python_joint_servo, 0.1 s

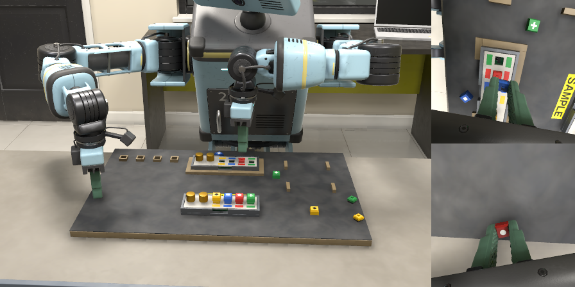R joints 131 55 -101 92 -84 88 -71, 553 -354 30, 0 0 -100, 96 28 0, 17. L joints 134 11 -90 104 103 -90 -3, 413 -20 85, 0 1 -100, 100 -9 0, 14. Torso joints 347. Base. Camera 1578 -5 644, -90 -6 -43, -6 100 -1
right.servo_j([2.290, 0.963, -1.758, 1.597, -1.473, 1.528, -1.234])
right.gripper.move(0.017)
left.servo_j([2.335, 0.197, -1.571, 1.819, 1.790, -1.565, -0.044])
left.gripper.move(0.014)
torso.move(0.347)
base.move(0.000, 0.000, 0.000)

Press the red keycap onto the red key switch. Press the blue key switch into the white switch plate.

right.servo_j([2.292, 0.963, -1.758, 1.598, -1.472, 1.529, -1.232])
right.gripper.move(0.009)
left.servo_j([2.328, 0.134, -1.572, 1.787, 1.785, -1.547, 0.067])
left.gripper.move(0.008)
